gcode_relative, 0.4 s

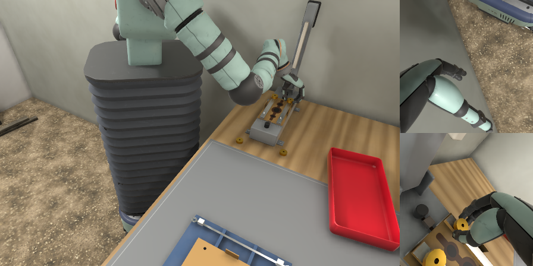R 496 -134 839, 0 0 -100, 86 -51 0, 18, tips 14 25 104, 19 55 105, 5 55 105. L -102 383 500, -68 30 -67, -70 0 71, 81, tips 13 10 103, 18 -89 104, 3 -89 105. Base. Camera -2 -906 1366, 15 75 -64, 98 -17 3

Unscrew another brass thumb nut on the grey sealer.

T1 G91 G1 X0.7 Y-0.3 Z0.3 A0.0 B0.2 C24.5 S0.3
T1 M100 (thumb) 0.3 8.7 -6.4
T1 M100 (index) -0.5 -6.3 -3.1
T1 M100 (middle) -0.3 -5.4 -3.4
